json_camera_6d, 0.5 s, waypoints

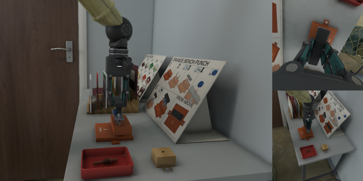R -63 33 720, -4 98 19, -98 0 -21, 31. Camera 287, 3 -98 -18
{"arm": {"position": [-0.063, 0.033, 0.720], "rotation": [0.210, 0.197, -0.958, -0.977, 0.004, -0.213], "gripper": 0.031}}

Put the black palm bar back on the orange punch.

{"arm": {"position": [-0.063, 0.043, 0.722], "rotation": [0.210, 0.197, -0.958, -0.977, 0.005, -0.213], "gripper": 0.021}}
